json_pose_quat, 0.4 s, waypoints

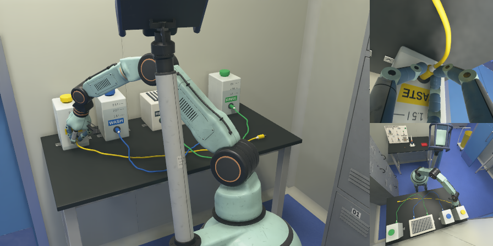R 563 383 850, 38 19 -90, -11 98 16, 9, tips 0 -16 146, 7 8 143, -3 10 142. Base. Camera -784 523 1521, 82 -39 -43, -43 -90 -1
{"arm": {"position": [0.563, 0.383, 0.850], "rotation": [0.198, -0.038, 0.975, 0.091], "gripper": 0.009, "thumb": [0.000, -0.016, 0.146], "index": [0.007, 0.008, 0.143], "middle": [-0.003, 0.010, 0.142]}, "base": [0.000, 0.000, 0.000]}

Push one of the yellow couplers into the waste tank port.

{"arm": {"position": [0.559, 0.382, 0.851], "rotation": [0.202, -0.039, 0.974, 0.090], "gripper": 0.014, "thumb": [0.000, 0.010, 0.131], "index": [-0.016, -0.009, 0.124], "middle": [0.015, -0.008, 0.124]}, "base": [0.000, 0.000, -0.001]}
